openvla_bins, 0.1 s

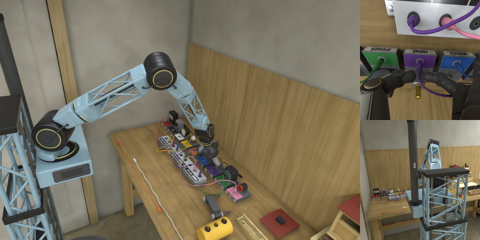R 196 265 1429, 24 76 60, -49 -44 76, 15, tips 0 -20 158, 30 118 162, 0 18 160, -30 122 159. Base. Camera 973, 5 -88 -47

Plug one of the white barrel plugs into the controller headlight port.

124 127 122 128 128 128 27 128 128 128 128 129 128 128 127 128 128 128 128 128 128 128
